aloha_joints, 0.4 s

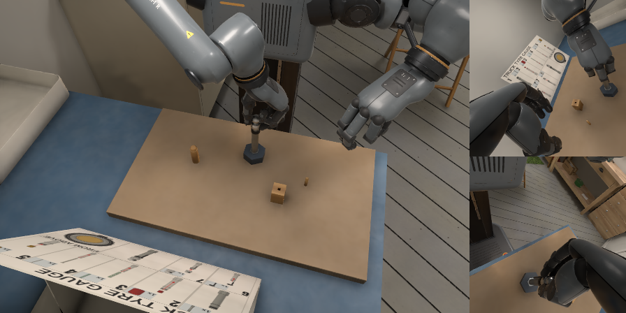R joints 133 44 -118 110 -30 47 120, 356 59 154, 13 -29 -95, -38 87 -32, 13, tips 16 32 124, 25 59 124, 6 64 125, -13 41 63. L joints -12 81 43 140 106 -77 4, 406 266 236, 4 -3 -100, -74 68 -5, 44, tips 17 -16 124, 26 -77 125, 6 -77 125, -13 -40 67. Torso joints 567. Camera 851 171 726, -55 -18 -81, -28 96 -3
[-0.210, 1.407, 0.746, 2.447, 1.857, -1.340, 0.069, 0.46, 0.017, -0.016, 0.124, 0.026, -0.077, 0.125, 0.006, -0.077, 0.125, -0.013, -0.040, 0.067, 2.319, 0.770, -2.065, 1.927, -0.515, 0.819, 2.100, 0.13, 0.016, 0.032, 0.124, 0.025, 0.059, 0.124, 0.006, 0.064, 0.125, -0.013, 0.041, 0.063, 0.567]

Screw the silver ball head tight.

[-0.211, 1.408, 0.742, 2.447, 1.854, -1.336, 0.068, 0.46, 0.017, -0.016, 0.124, 0.026, -0.077, 0.125, 0.006, -0.077, 0.125, -0.013, -0.040, 0.066, 2.483, 0.745, -2.217, 2.000, -0.448, 0.644, 2.480, 0.00, 0.021, 0.064, 0.110, 0.024, 0.047, 0.120, 0.006, 0.046, 0.117, -0.013, 0.041, 0.058, 0.568]
